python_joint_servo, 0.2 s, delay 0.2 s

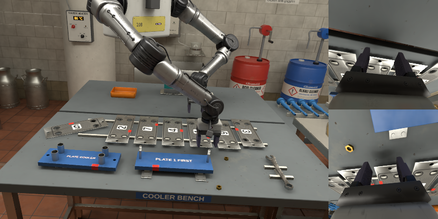R joints 66 10 -115 65 79 -55 -72, 519 -49 54, 0 0 -100, -70 -71 0, 62. L joints 46 46 -106 117 36 -67 43, 268 195 55, 0 0 -100, 70 72 0, 62. Torso joints 574. Base. Camera 1041 -884 606, -63 67 -39, 71 70 5
right.servo_j([1.158, 0.178, -2.008, 1.137, 1.371, -0.955, -1.254])
right.gripper.move(0.062)
left.servo_j([0.798, 0.802, -1.857, 2.035, 0.636, -1.168, 0.750])
left.gripper.move(0.062)
torso.move(0.574)
base.move(0.000, 0.000, 0.000)

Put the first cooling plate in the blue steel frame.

right.servo_j([1.100, 0.182, -2.015, 1.103, 1.334, -0.913, -1.216])
left.servo_j([0.769, 0.750, -1.867, 1.930, 0.622, -1.113, 0.698])
